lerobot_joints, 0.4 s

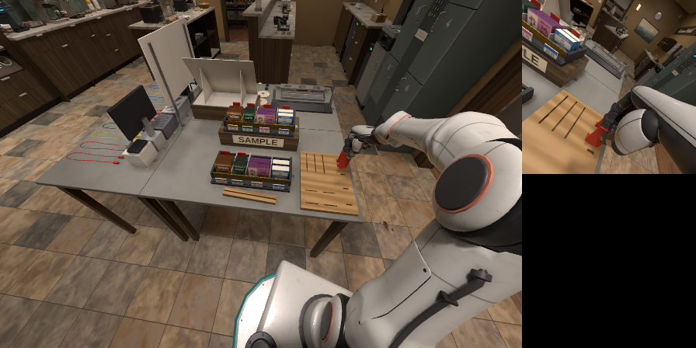R joints 1 15 105 23 27 -47, 702 59 153, 6 3 -100, 96 28 7, 0, tips 21 57 176, 33 78 178, 9 78 178, -14 58 83, -30 58 75. Torso joints 447. Base. Camera 11 188 712, 58 26 -77, 41 -91 0
{"j1.pos": 0.6, "j2.pos": 14.6, "j3.pos": 105.1, "j4.pos": 22.8, "j5.pos": 27.2, "j6.pos": -47.3, "grip.pos": 0, "thumb_x.pos": 21.0, "thumb_y.pos": 56.7, "thumb_z.pos": 176.2, "index_x.pos": 33.2, "index_y.pos": 78.1, "index_z.pos": 177.9, "middle_x.pos": 9.1, "middle_y.pos": 77.8, "middle_z.pos": 177.7, "ring_x.pos": -13.5, "ring_y.pos": 57.8, "ring_z.pos": 82.9, "little_x.pos": -30.2, "little_y.pos": 58.0, "little_z.pos": 74.9, "t1.pos": 447.2, "forward.pos": 0.0, "left.pos": 0.0, "turn_left.pos": 0.0}

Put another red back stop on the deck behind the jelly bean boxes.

{"j1.pos": -10.0, "j2.pos": 11.0, "j3.pos": 106.7, "j4.pos": 6.1, "j5.pos": 25.8, "j6.pos": -23.0, "grip.pos": 0, "thumb_x.pos": 22.2, "thumb_y.pos": 70.6, "thumb_z.pos": 172.0, "index_x.pos": 32.1, "index_y.pos": 70.9, "index_z.pos": 175.1, "middle_x.pos": 8.3, "middle_y.pos": 70.8, "middle_z.pos": 174.4, "ring_x.pos": -14.1, "ring_y.pos": 60.2, "ring_z.pos": 80.0, "little_x.pos": -30.6, "little_y.pos": 59.8, "little_z.pos": 72.3, "t1.pos": 447.1, "forward.pos": 0.0, "left.pos": 0.0, "turn_left.pos": 0.0}
